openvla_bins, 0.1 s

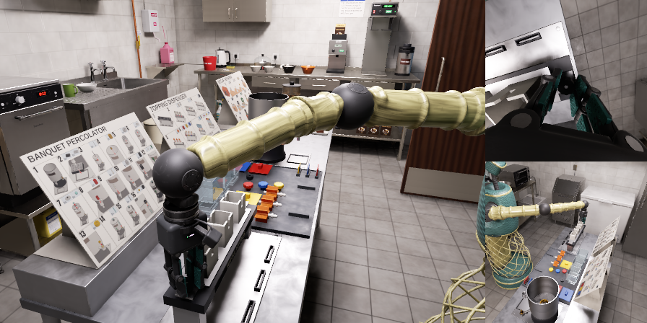R -112 234 658, 0 93 37, -77 24 -60, 27. Base. Camera 614, 0 -93 -38

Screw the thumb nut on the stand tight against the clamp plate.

128 128 128 127 164 142 36 128 128 128
